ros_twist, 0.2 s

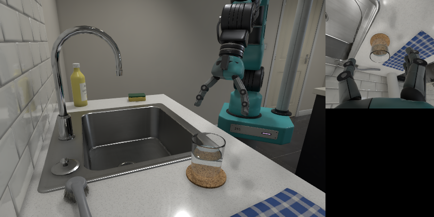R 510 -65 1074, 34 -5 -94, 14 99 0, 106, tips 0 -61 122, 19 60 123, 0 60 123, -19 60 123. Camera 1014 -18 1226, -88 -36 -32, -39 92 2

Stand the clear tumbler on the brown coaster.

twist: {linear: {x: -0.073, y: 0.009, z: 0.062}, angular: {x: 0.00, y: 0.00, z: 0.00}}
gripper: {position: 0.106}
thumb: {thumb_x: 0.000, thumb_y: 0.000, thumb_z: 0.000}
index: {index_x: 0.000, index_y: 0.000, index_z: 0.000}
middle: {middle_x: 0.000, middle_y: 0.000, middle_z: 0.000}
ring: {ring_x: 0.000, ring_y: 0.000, ring_z: 0.000}
